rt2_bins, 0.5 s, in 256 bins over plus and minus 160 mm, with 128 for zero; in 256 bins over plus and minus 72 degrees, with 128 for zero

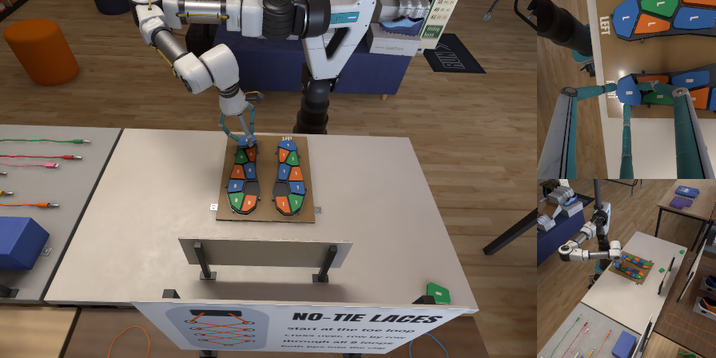R 267 -353 46, -7 21 -97, 66 -72 -21, 43, tips 0 -27 199, 25 14 200, -23 14 199. Base. Camera 989 -465 733, -61 16 -78, 23 97 3

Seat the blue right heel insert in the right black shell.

0 128 126 121 128 128 128 214 128 128 128 128 128 128 127 127 128 128 128 128
